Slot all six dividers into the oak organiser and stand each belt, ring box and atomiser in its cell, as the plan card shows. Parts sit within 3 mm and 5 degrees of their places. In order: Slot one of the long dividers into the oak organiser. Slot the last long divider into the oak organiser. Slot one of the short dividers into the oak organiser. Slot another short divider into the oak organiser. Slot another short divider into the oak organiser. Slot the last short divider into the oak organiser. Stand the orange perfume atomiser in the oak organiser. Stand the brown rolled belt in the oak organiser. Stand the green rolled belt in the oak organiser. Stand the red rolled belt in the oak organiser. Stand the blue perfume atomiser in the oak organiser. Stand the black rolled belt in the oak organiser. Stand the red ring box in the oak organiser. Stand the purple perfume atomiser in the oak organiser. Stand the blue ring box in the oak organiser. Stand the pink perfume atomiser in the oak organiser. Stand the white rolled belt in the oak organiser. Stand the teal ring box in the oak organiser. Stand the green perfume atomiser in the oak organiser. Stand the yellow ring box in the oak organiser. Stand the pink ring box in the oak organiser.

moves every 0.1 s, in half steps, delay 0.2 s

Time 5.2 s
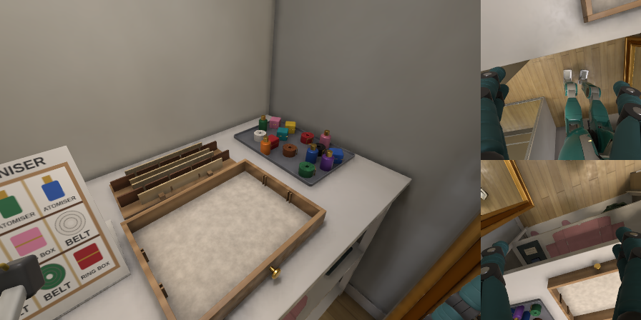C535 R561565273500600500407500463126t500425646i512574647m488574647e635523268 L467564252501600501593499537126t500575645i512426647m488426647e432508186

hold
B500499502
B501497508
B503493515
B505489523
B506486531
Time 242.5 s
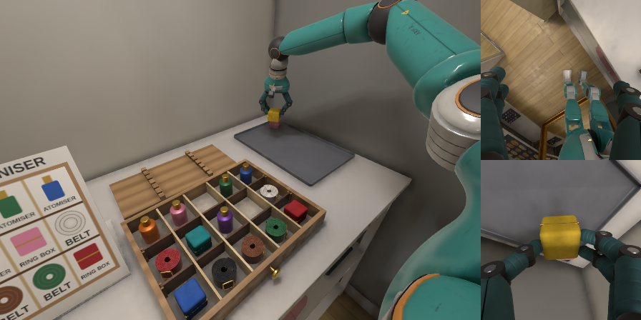C535 R527584451504597524406496534041t500471645i512529646m488529647e579507389 L456563211499600501508499600126t500575645i512426647m488426647e501507150

R415500429499514502500
R419500424499514502500
R425500418500516500500e452506499
R428500413500516500500e450504495
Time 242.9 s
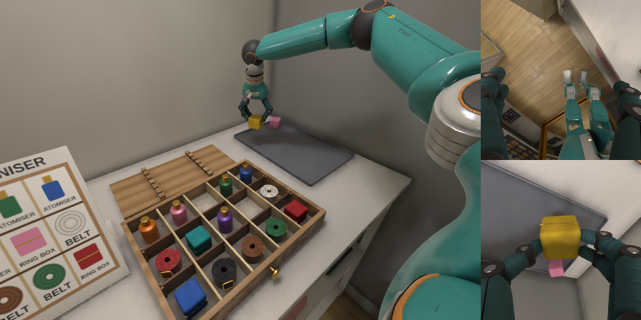C535 R508584436507597524410495544041t500471645i512529646m488529647e570510390 L456563211499600501508499600126t500575645i512426647m488426647e501507150

R438498410500514500500e456504494
R444502404498514499500e454506493
R450500402497514501500e455502492
R454500399499514502500
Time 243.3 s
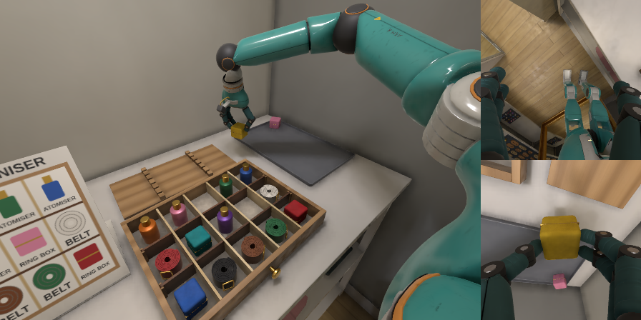C535 R495583420509597523415495552041t500471645i512529646m488529647e560511389 L456563211499600501508499600126t500575645i512426647m488426647e501507150

R459500396500514500500
R464500396500514500500
R467500396498514499500
R466500393498516499500
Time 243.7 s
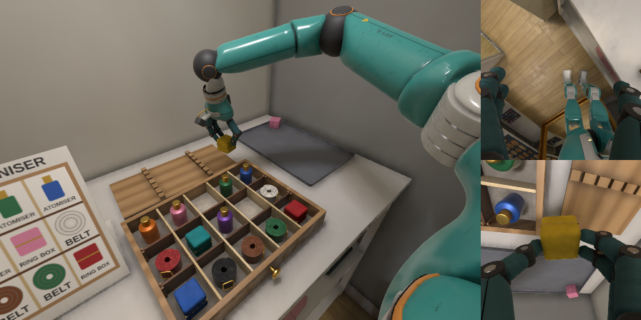C535 R484583396511597522422495562041t500471645i512529646m488529647e551512387 L456563211499600501508499600126t500575645i512426647m488426647e501507150

R465500394500516500500
R463502398500514500500e440504471
R466516414498512499500e444504469
R469530431498510499500e449514473
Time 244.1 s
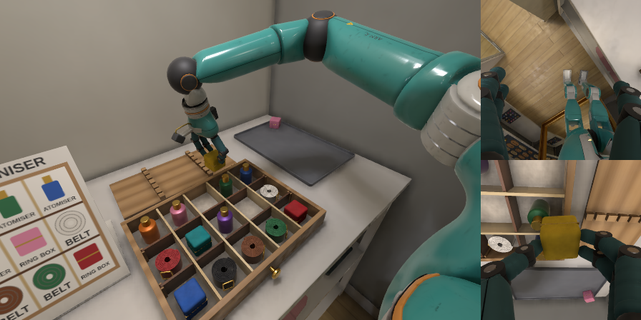C535 R476583373514597521429495570041t500471645i512529646m488529647e539513383 L456563211499600501508499600126t500575645i512426647m488426647e501507150

R480540458499506502500
R491544482
R497524498
R500508500
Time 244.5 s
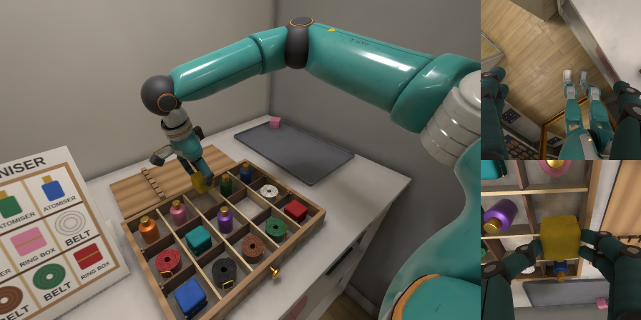C535 R470589358516597519434496575041t500471645i512529646m488529647e529516377 L456563211499600501508499600126t500575645i512426647m488426647e500507150

R500502500
hold
R500504500
R500520500
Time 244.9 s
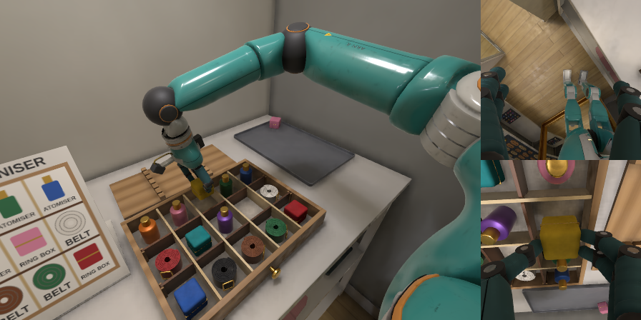C535 R470592357515597519434496575041t500471645i512529646m488529647e528518377 L456562211499600501508499600126t500575645i512426647m488426647e500507150

R500538500
R500550500
R500552500
R500542500
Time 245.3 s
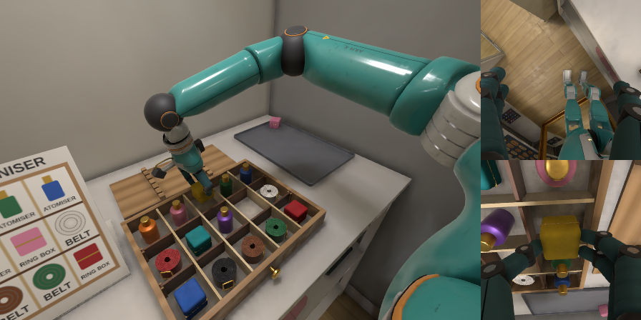C535 R470597357515597519434496575041t500471645i512529646m488529647e527520376 L456563211499600501508499600126t500575645i512426647m488426647e500507150

R500526500t500509498i500493499m500493499
R498510499500500500500t500503500i500498500m500498500
R500504500t500499500i500501500m500501500
Rt500498500i500502500m500502500
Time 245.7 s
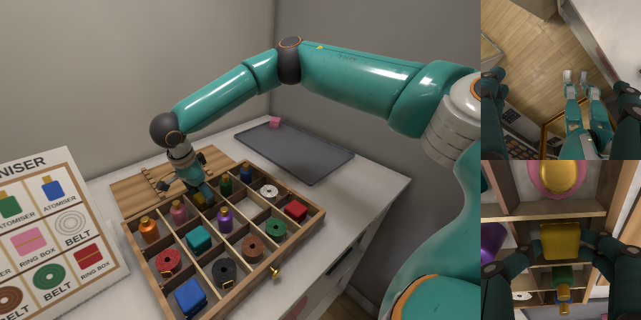C535 R470605357515597519434496575041t500470645i512529646m488529647e526524376 L456563211499600501508499600126t500575645i512426647m488426647e500507150

Rt500498500i500503500m500503500
Ri500502500m500502500
Rt500499500i500502500
Ri500502500
Ri500503500
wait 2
R500478500i500504500
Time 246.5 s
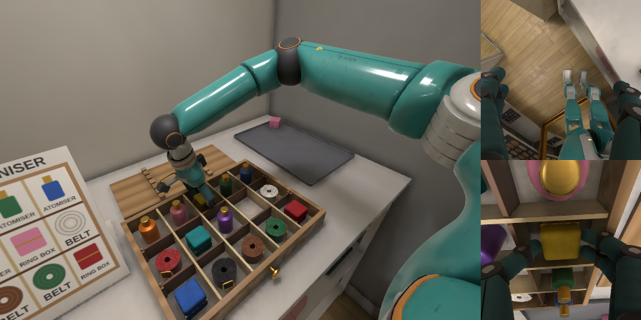C535 R470606357515597519434496575047t500467646i512531646m488532647e526524376 L456563211499600501508499600126t500575645i512426647m488426647e500507150

R502452504t500496500i500507500m500503500
R510434517502498501500i500504500m500504500
R525432531503496499500i500502500e537458517
R544444549503492499500
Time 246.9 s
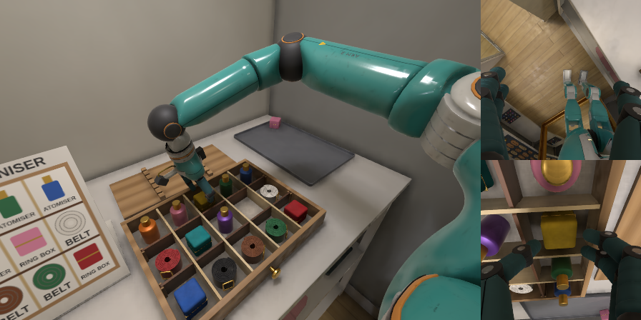C535 R470601357515597519434496575050t500467646i512534646m488533647e527522377 L456563211499600501508499600126t500575645i512426647m488426647e500507150

R560458565506490499500
R572472572507490500500
R575474572508488503500
R577476569508488503500
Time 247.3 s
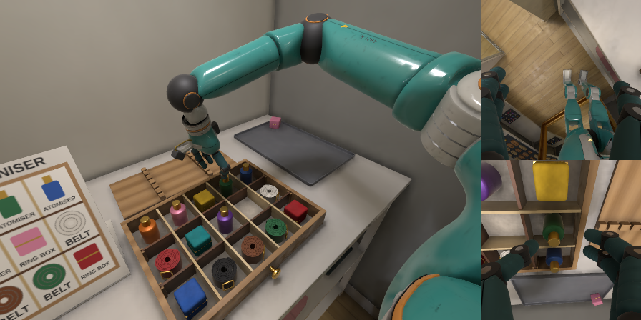C535 R479589367514596523430493571055t500464646i512536646m488536647e538514382 L456563211499600501508499600126t500575645i512426647m488426647e501507150

R575476567509488501500
R576476570509488501500
R573478571508488503500
R572480575506490502500
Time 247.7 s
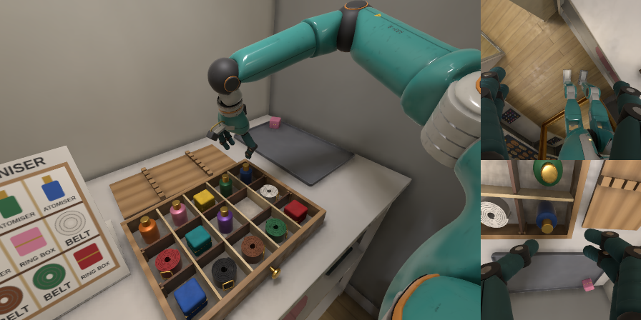C535 R495583383509595530424487564055t500464646i512536646m488536647e559509388 L456563211499600501508499600126t500575645i512426647m488426647e501507150

R569484577507490500500
R565490582506488499500
R559492588506488499500
R553498593504490498500
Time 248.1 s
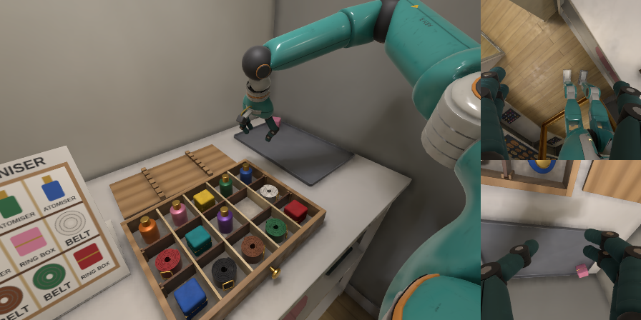C535 R512579402505593536419483556055t500464646i512536646m488536647e579505388 L456563211499600501508499600126t500575645i512426647m488426647e501507150

R546502593504490498500e539500492
R539508596504490498500
R532512599502490497500
R528518601502492494500
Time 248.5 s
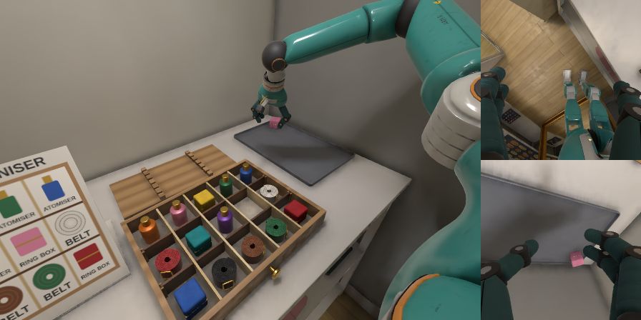C535 R522579422503592539414482549055t500464646i512536646m488536647e591503386 L456563211499600501508499600126t500575645i512426647m488426647e501507150

R523520602502492494500
R518524602502492494500
R515524599503492495500
R517524600502492494500
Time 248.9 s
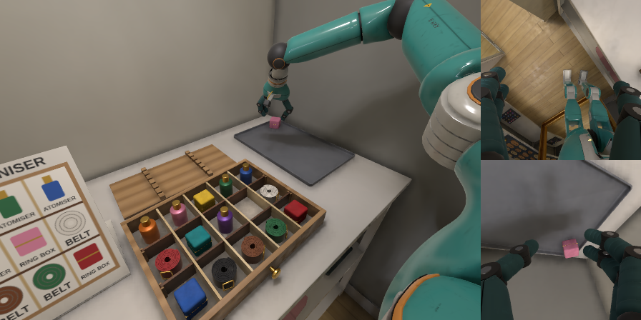C535 R528583444504592539411486543055t500464646i512536646m488536647e589504387 L456563211499600501508499600126t500575645i512426647m488426647e501507150

R517524600502492494500
R518524599502492494500
R520522595503492495500
R519526583505494496500
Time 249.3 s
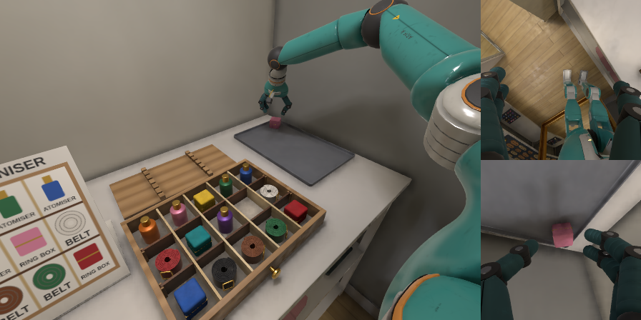C535 R531588465506592540408490538055t500464646i512536646m488536647e578508389 L456563211499600501508499600126t500575645i512426647m488426647e501507150

R517532564504494498500
R510538538
R506540516501498498500
R502526504
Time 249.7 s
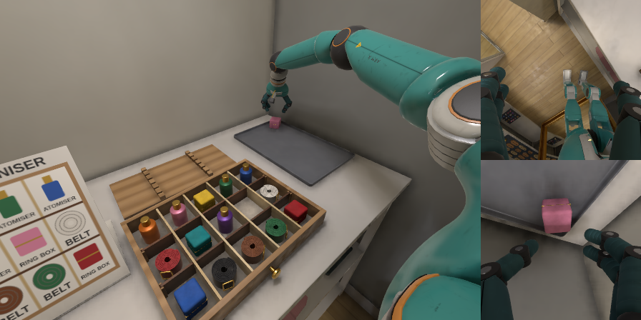C535 R535595481506591541406491533055t500464646i512536646m488536647e563520391 L456563211499600501508499600126t500575645i512426647m488426647e501507150

R501510503
hold
R498502499
hold
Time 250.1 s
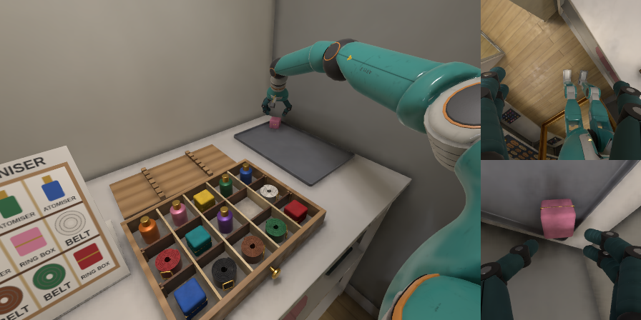C535 R536599482507591541406492533055t500464646i512536646m488536647e560527391 L456563211499600501508499600126t500575645i512426647m488426647e501507150

R500502500
R500516500
R500532500500502500500
R500538500
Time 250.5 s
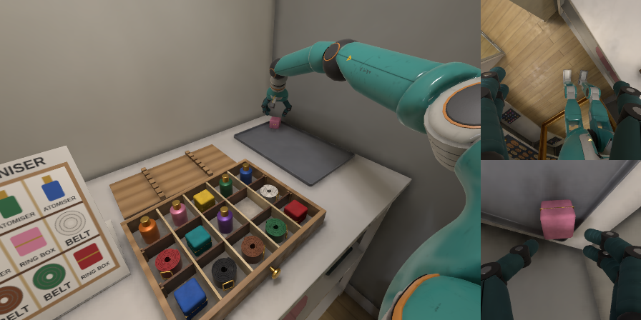C535 R536600482507591542406492533055t500464646i512536646m488536647e560527391 L456563211499600501508499600126t500575645i512426647m488426647e501507150

R500536500
R502524501
hold
hold
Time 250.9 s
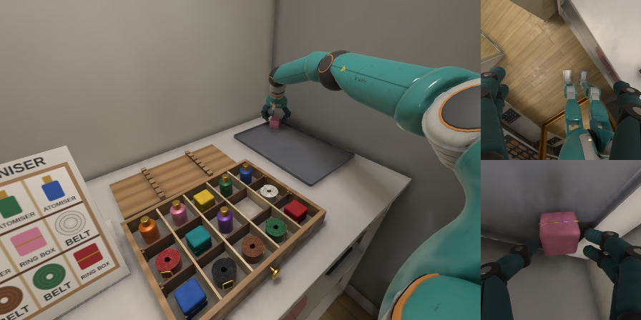C535 R536608482507591541406492534055t500464646i512536646m488536647e558533391 L456563211499600501508499600126t500575645i512426647m488426647e501507150

Rt500504500i500497500m500496500
Rt500505500i500495500m500495500
Rt500505500m500495500
Rt500505500i500495500m500495500
Rt500506500i500495500m500495500
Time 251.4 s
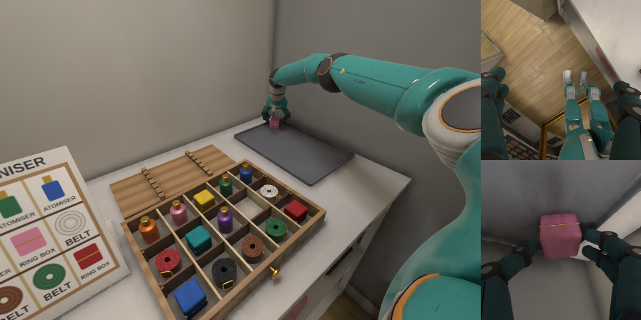C535 R536608482507591541406492534050t500466646i512534646m488533647e558534391 L456563211499600501508499600126t500575645i512426647m488426647e501507150

Rt500501500i500495500m500498500
Rt500503499i500499500m500498499
Rt500507498i500497499m500495499
Rt500512497i500494499m500492498
Rt500512497i500492498m500491498
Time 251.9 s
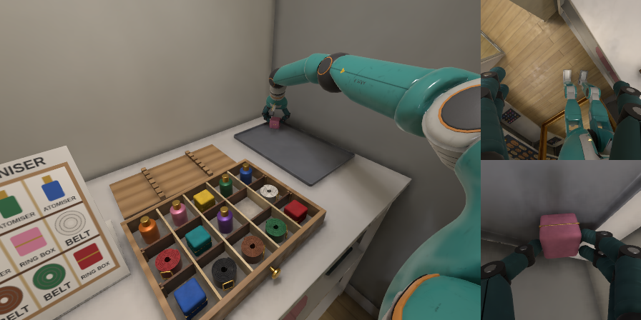C535 R536608482507591541406492534044t500469646i512530647m488530647e558534391 L456563211499600501508499600126t500575645i512426647m488426647e501507150

Rt500512497i500491498m500490498
hold
hold
R498476499
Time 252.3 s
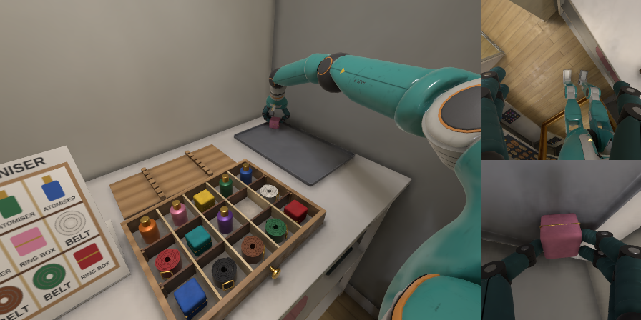C535 R536608482507591541406492534041t500471645i512530646m488530647e558534391 L456563211499600501508499600126t500575645i512426647m488426647e501507150

R498450496
R497424483500502500500e527416499
R492418466500504500500
R487424441500506500500
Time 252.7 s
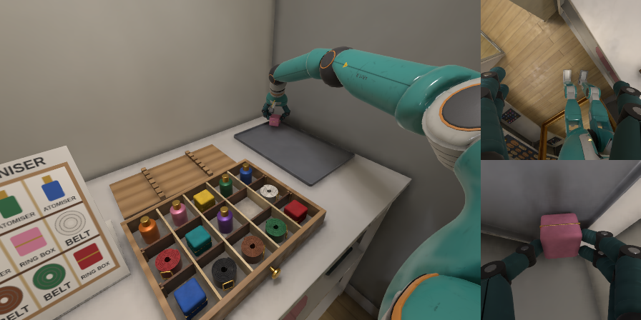C535 R536603482507591542406492534041t500471645i512530646m488529647e560529391 L456563211499600501508499600126t500575645i512426647m488426647e501507150

R480440422498508499500
R474464410500510500500
R469482402500510500500
R468494397500510500500
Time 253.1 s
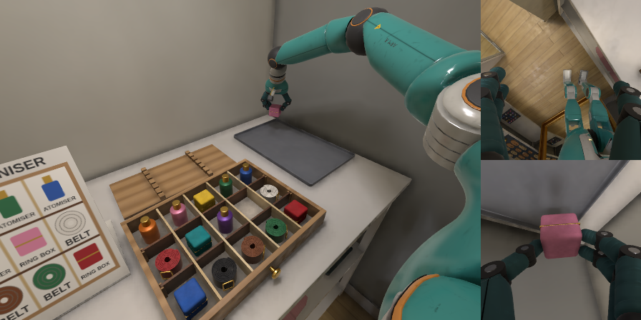C535 R533587471509590542408492537041t500471645i512530646m488529647e572511390 L456563211499600501508499600126t500575645i512426647m488426647e500507150

R469498395497512501500
R470500398497512501500
R472502399498512499500
R469502395498512499500
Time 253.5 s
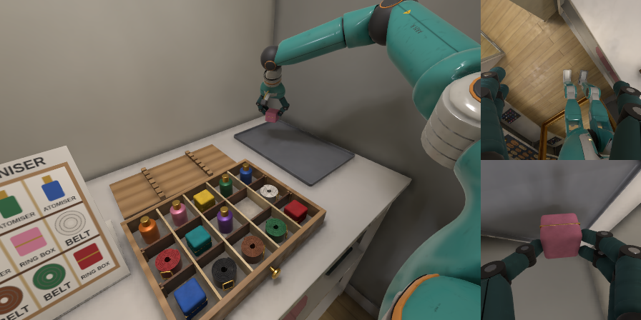C535 R527584449512590542411491545041t500471645i512530646m488529647e582507389 L456563211499600501508499600126t500575645i512426647m488426647e500507150

R471502396498512499500
R470500398498510499500
R470502398498510499500
R472502399498512499500
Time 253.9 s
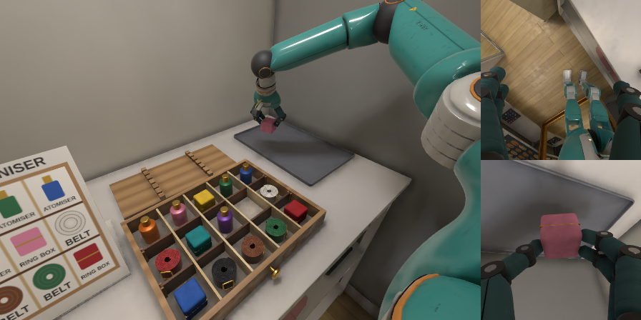C535 R521584428516590541415491552041t500471645i512530646m488529647e582506388 L456563211499600501508499600126t500575645i512426647m488426647e500507150

R471500396498512499500
R472500399499512502500
R470500398499510502500
R472500399498510499500e440504496
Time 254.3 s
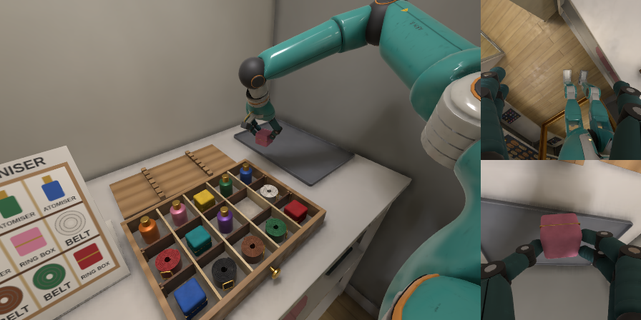C535 R515584405519590539419492559041t500471645i512530646m488529647e575507389 L456563211499600501508499600126t500575645i512426647m488426647e500507150

R472500399498512499500e430498494
R470500398500512500500
R473502397500512500500
R472500399498510499500
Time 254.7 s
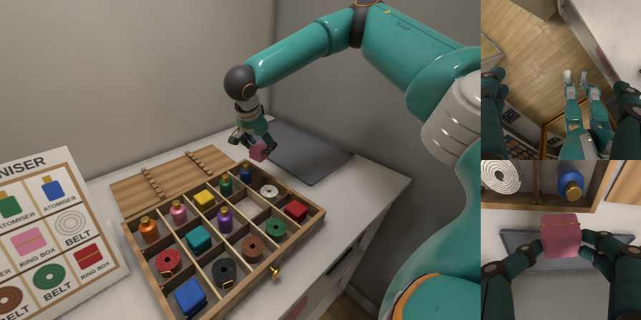C535 R509583383522590538424491565041t500471645i512530646m488529647e563507388 L456562211499600501508499600126t500575645i512426647m488426647e501507150

R470502401498510499500
R475518416498510499500
R481532434500508500500
R490540462e458512484
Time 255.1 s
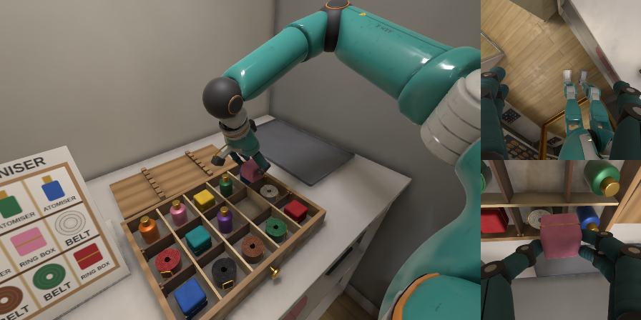C535 R503584361525590536430491570041t500471645i512530646m488529647e546509384 L456563211499600501508499600126t500575645i512426647m488426647e501507150

R495540482
R499526494
R501508498499502502500
R500500500
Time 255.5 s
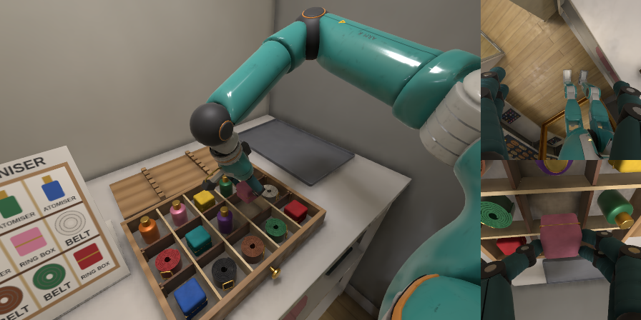C535 R500592351526590535432491573041t500471645i512530646m488529647e535512380 L456563211499600501508499600126t500575645i512426647m488426647e500507150

hold
hold
hold
R500518500
R500540500498498499500
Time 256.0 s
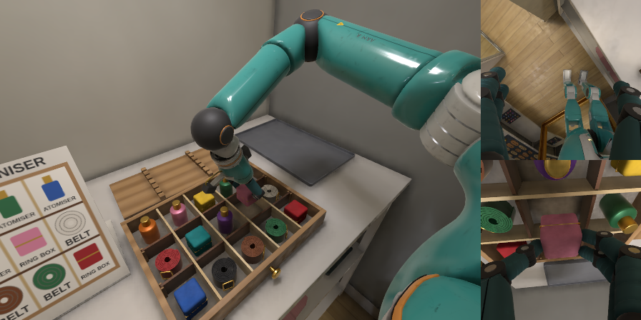C535 R500593351526590535433491574041t500471645i512530646m488529647e535513380 L456563211499600501508499600126t500575645i512426647m488426647e500507150

R501552498
R500550500500500500500
R500540500
R500526500t500509498i500493499m500493499
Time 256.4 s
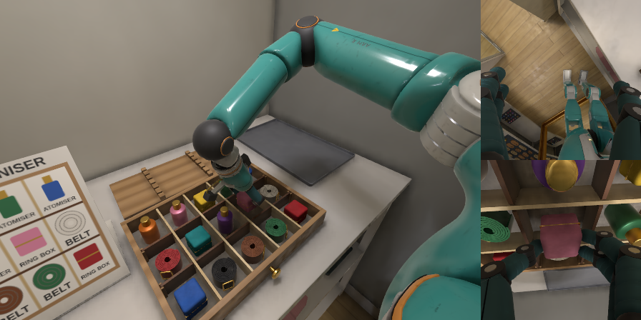C535 R500600351526590534432492573041t500471645i512530646m488529647e534516380 L456563211499600501508499600126t500575645i512426647m488426647e500507150

R500512500t500503500i500498500m500498500
Rt500499500i500501500m500501500
Rt500498500i500502500m500502500
Rt500498500i500503500m500502500
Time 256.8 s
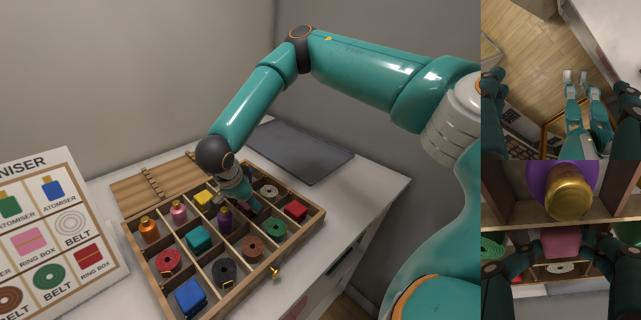C535 R500606351526590534432492573042t500471646i512530646m488530647e532519380 L456563211499600501508499600126t500575645i512426647m488426647e500507150

Ri500502500m500502500
Rm500501500
hold
R500500500
hold
Ri500502500
R500498500
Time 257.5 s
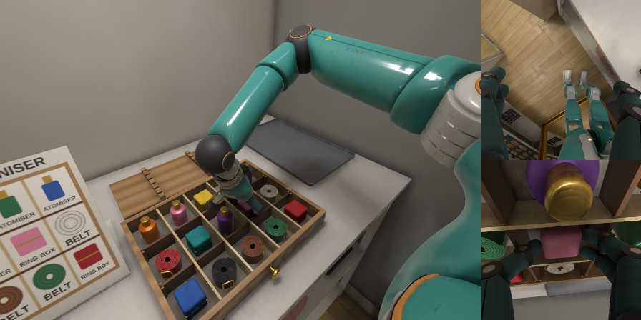C535 R500606351526590534432492573047t500468646i512532646m488532647e532519380 L456563211499600501508499600126t500575645i512426647m488426647e500507150

R500480500
R500458500
R500434500t500499500i500499500
R500416500t500495500i500502500m500503500e521458502
R500406500t500487500i500510500m500512500
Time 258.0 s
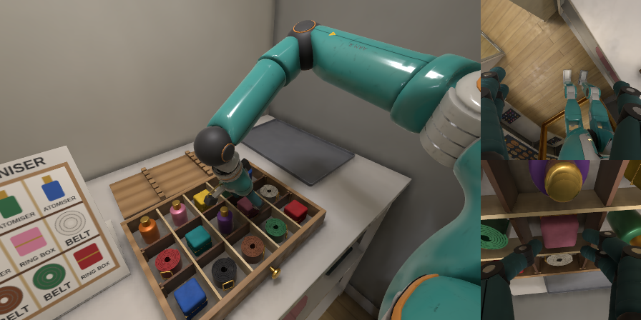C535 R500600351526590534432492573048t500468646i512534646m488532647e533517380 L456563211499600501508499600126t500575645i512426647m488426647e500507150

R500404500t500484500i500515500m500516500
R500408500
R500412500
R500432500
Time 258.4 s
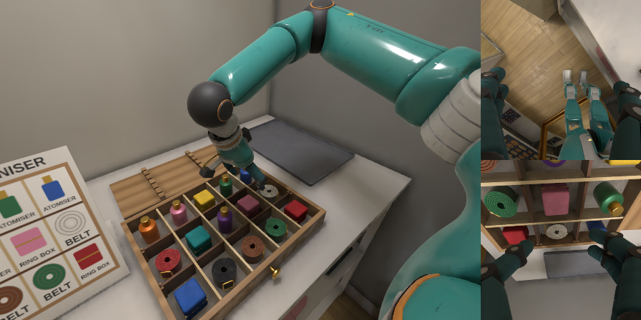C535 R501582351526590534432491573067t500457646i512541647m488542647e538509381 L456563211499600501508499600126t500575645i512426647m488426647e501507150

R500454500
R500478500
hold
hold
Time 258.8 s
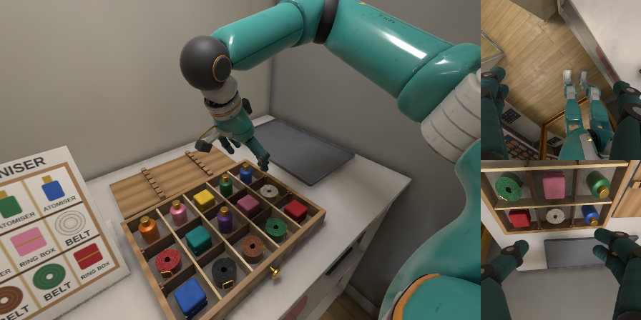C535 R501567351526590534432492573080t500451646i512548646m488548647e541504381 L456563211499600501508499600126t500575645i512426647m488426647e501507150

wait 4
R500502500
hold
hold
hold
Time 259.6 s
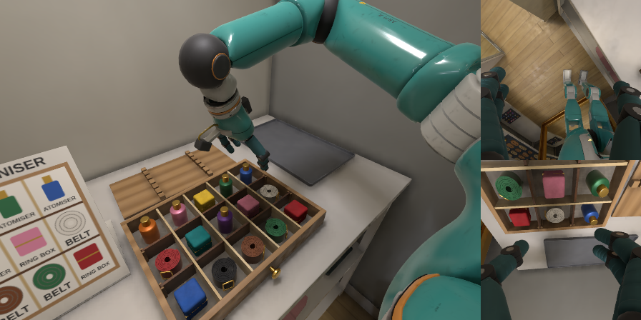C535 R501567351526590534432492573080t500451646i512548646m488548647e541504381 L456563211499600501508499600126t500575645i512426647m488426647e501507150

hold
hold
hold
hold
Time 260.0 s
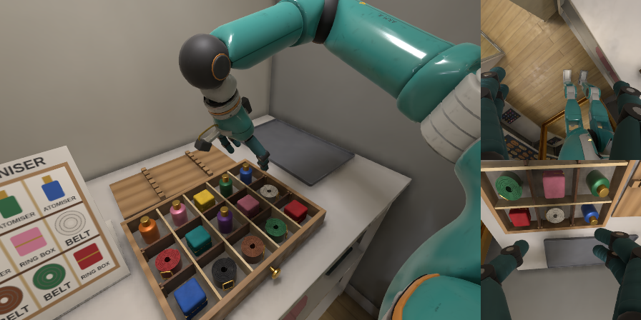C535 R501567351526590534432492573080t500451646i512548646m488548647e541504381 L456563211499600501508499600126t500575645i512426647m488426647e501507150

hold
hold
hold
hold
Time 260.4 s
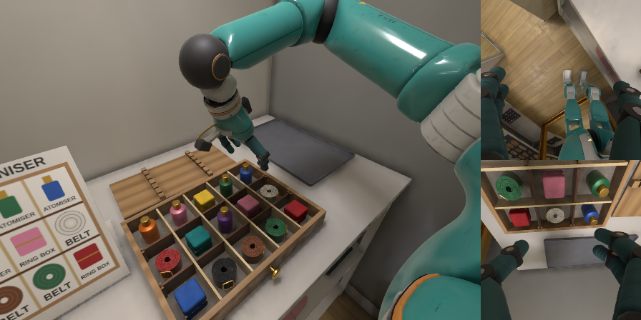C535 R501567351526590534432492573080t500451646i512548646m488548647e541504381 L456563211499600501508499600126t500575645i512426647m488426647e501507150

done
